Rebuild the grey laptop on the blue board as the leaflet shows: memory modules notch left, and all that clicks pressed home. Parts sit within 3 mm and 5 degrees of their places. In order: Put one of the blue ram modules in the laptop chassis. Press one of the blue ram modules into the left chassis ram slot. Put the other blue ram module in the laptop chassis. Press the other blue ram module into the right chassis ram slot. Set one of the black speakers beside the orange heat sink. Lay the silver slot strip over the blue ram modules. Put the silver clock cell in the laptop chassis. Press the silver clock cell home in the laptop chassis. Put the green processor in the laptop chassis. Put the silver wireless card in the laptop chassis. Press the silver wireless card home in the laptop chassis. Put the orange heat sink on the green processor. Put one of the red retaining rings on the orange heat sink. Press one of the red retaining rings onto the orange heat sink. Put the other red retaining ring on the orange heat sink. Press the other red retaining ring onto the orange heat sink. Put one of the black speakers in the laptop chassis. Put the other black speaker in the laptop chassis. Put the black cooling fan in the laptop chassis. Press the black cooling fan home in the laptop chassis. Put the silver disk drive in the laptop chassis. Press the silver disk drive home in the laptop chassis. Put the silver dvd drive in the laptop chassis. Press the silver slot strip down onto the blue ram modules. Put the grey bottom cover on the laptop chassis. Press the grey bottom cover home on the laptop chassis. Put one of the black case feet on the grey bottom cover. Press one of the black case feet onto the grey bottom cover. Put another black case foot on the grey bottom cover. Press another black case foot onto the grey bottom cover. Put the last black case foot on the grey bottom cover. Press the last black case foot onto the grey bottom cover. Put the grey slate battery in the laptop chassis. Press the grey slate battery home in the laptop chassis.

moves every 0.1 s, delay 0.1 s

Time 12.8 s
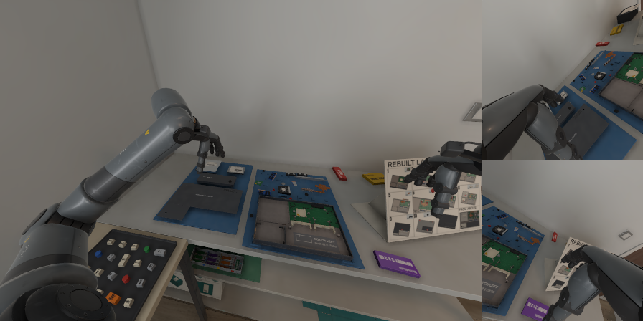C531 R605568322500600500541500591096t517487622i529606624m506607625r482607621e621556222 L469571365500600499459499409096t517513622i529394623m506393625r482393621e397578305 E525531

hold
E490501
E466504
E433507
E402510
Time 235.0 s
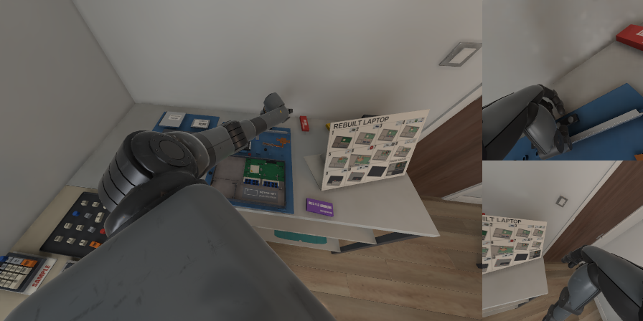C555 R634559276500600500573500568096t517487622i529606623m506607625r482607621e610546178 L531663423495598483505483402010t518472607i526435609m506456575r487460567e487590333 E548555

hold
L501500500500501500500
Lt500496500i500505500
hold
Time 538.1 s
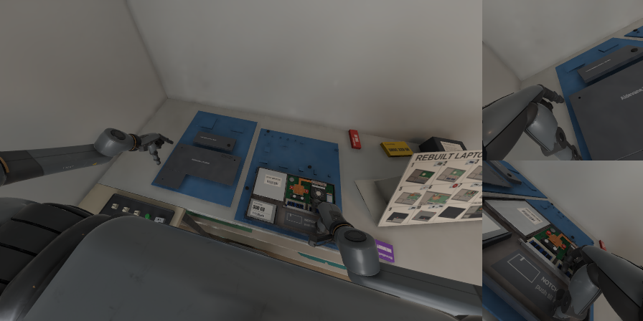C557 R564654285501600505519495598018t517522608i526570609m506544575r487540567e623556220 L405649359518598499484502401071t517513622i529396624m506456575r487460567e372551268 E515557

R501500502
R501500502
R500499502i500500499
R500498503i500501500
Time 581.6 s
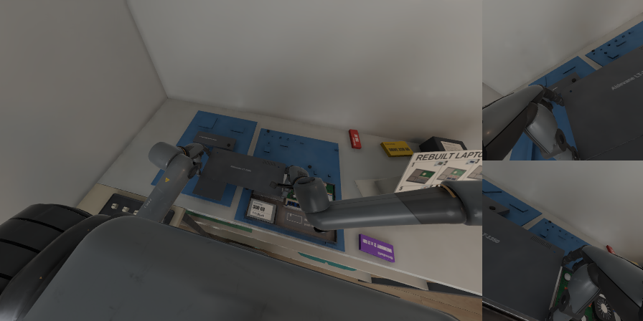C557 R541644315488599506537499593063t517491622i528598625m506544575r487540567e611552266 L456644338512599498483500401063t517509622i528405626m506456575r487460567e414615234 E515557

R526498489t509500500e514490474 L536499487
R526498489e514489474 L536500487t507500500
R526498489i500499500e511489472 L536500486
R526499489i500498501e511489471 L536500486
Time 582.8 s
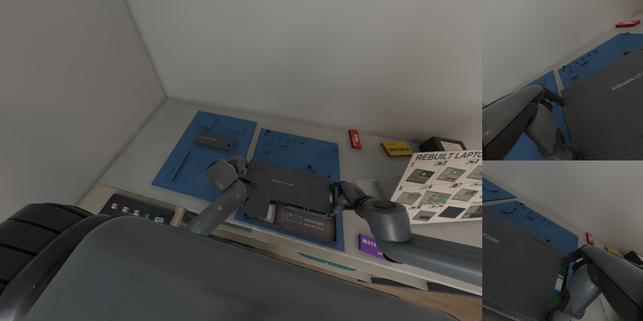C557 R582644300488599506537499593062t517491622i528595626m506544575r487540567e623538225 L497644323512599498483500401062t517509622i528405626m506456575r487460567e427619237 E515557

R514504493i500500499 L524504491
R505507497i500501500 L515508494500500498500
R498506499i500501500 L509507496i500501500
R495502501 Li500501500
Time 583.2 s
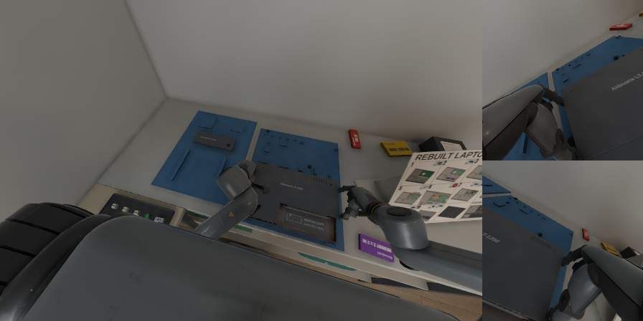C557 R589647297488599506537499593062t518491622i528596626m506544575r487540567e622536219 L504646320512599499483501402063t517509622i528405626m506456575r487460567e429620238 E515557

L504500498499500499500i500501500
Li500501500
Li500501500
hold
hold
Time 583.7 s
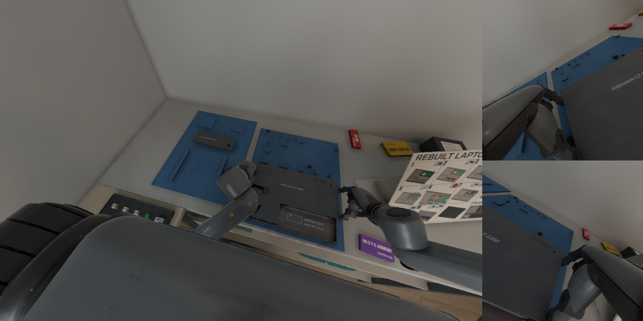C557 R589647297488599506537499593062t518491622i528596626m506544575r487540567e622537219 L504647320512599498483500402063t517509622i528404626m506456575r487460567e430620238 E515557

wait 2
Ri500501500 Li500502501
hold
Li500503501
Lt508500500
Ri500501499 Li500502500
Li500501500
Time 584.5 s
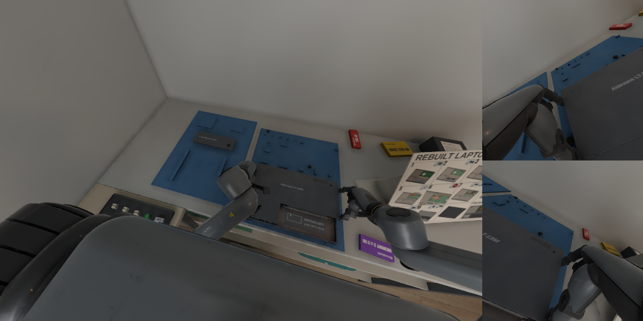C557 R589647297488599506537499593062t518491622i528597626m506544575r487540567e622537219 L505647320513599498483500402062t518509622i528405626m506456575r487460567e430620238 E515557

Ri500502499
hold
Ri500501500 Li500501500
Ri500499500
Lt507500501i500501500
hold
Ri500499501
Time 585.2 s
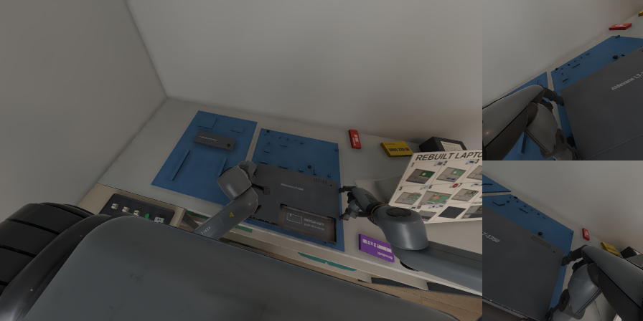C557 R589647297488599506536499593062t518492622i528596625m506544575r487540567e622537219 L505647320513599498482500402063t518509622i528404626m506456575r487460567e430620238 E515557

Ri500498501
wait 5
Li500502501
hold
Ri500499500
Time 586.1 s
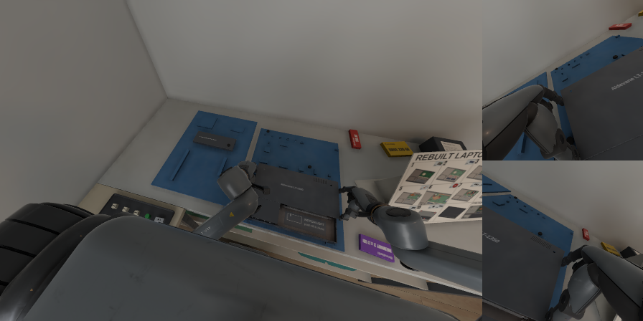C557 R589647297488599506537499593062t518491622i528595626m506544575r487540567e622537219 L504647320512599498482500402063t518509622i528404626m506456575r487460567e430620238 E515557

Ri500500499
Ri500501500 Li500501500
hold
Ri500500501 Li500500499
Ri500499500 Li500499500
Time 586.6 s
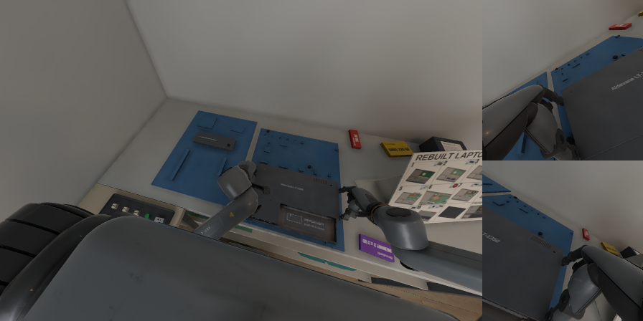C557 R589647297488599506537499593062t518492622i528597626m506544575r487540567e622537219 L505647320512599498482500402063t518509622i528404626m506456575r487460567e430620238 E515557

Li500499500
hold
Ri500501500
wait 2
Lt506500500i500500499
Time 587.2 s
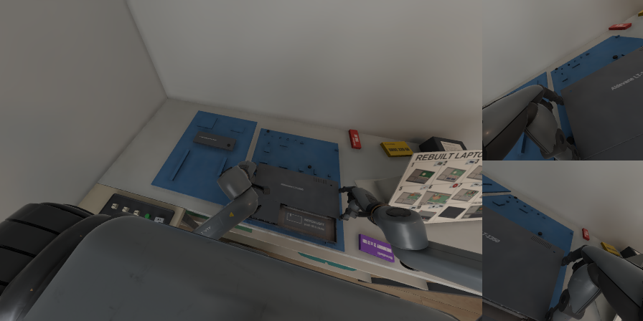C557 R589647297488599506537499593062t518492622i528597626m506544575r487540567e622537219 L505647320512599498482500402063t518509622i528402626m506456575r487460567e430620238 E515557

hold
Li500499500
Li500499500
Li500501501
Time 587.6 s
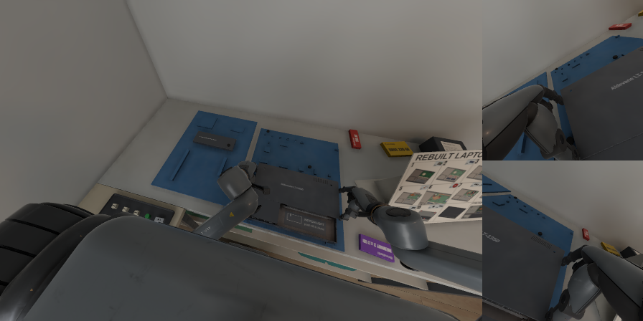C557 R589647297488599506537499593062t518492622i528597626m506544575r487540567e622537219 L505647320512599498482500402063t517508622i528401625m506456575r487460567e430620238 E515557

Ri500501499
hold
Lt507501500i500501500
Ri500501500
hold
Ri500499500 Li500500499
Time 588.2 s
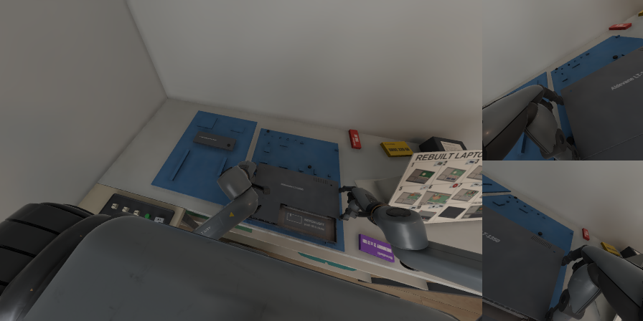C557 R589647297488599506537499593062t518492622i528598625m506544575r487540567e622537219 L505647320513599498482500402063t517508622i528402626m506456575r487460567e430620238 E515557

Ri500499500
Ri500499500
Ri500499501 Li500500501
Ri500498501 Li500501501
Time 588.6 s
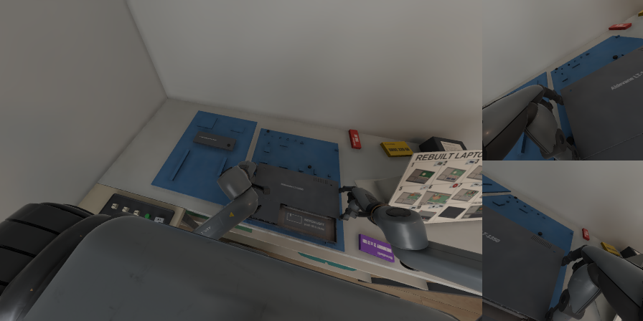C557 R589647297488599506537499593062t518492622i528597625m506544575r487540567e622537219 L505647320513599498482500402063t517508622i528402625m506456575r487460567e430620238 E515557

Li500503501
Rt508499500
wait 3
Ri500500499
hold
Ri500501500 Li500502501
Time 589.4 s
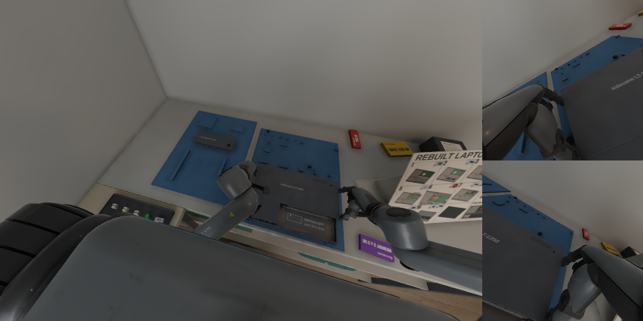C557 R589647297488599506537499593062t517491622i528595626m506544575r487540567e622537219 L505647320512599498482500402062t517509622i528404626m506456575r487460567e430620238 E515557

hold
Ri500500501
Ri500499500 Li500502500
Li500501500
